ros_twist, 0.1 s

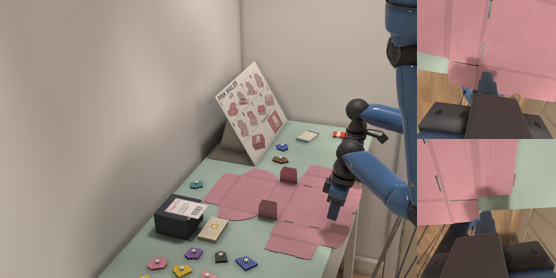R 320 -184 48, -4 0 -100, 31 -95 -1, 0. L 278 108 50, 17 3 -99, 18 -98 0, 0. Base. Camera -178 1314 964, 53 -71 -45, -82 -57 -6

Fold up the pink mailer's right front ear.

right_twist: {linear: {x: -0.005, y: 0.003, z: -0.066}, angular: {x: 0.00, y: 0.00, z: 0.00}}
right_gripper: {position: 0.000}
left_twist: {linear: {x: 0.000, y: 0.005, z: -0.071}, angular: {x: 0.00, y: 0.00, z: 0.00}}
left_gripper: {position: 0.000}
cmd_vel: {linear: {x: 0.000, y: 0.000}, angular: {z: 0.00}}
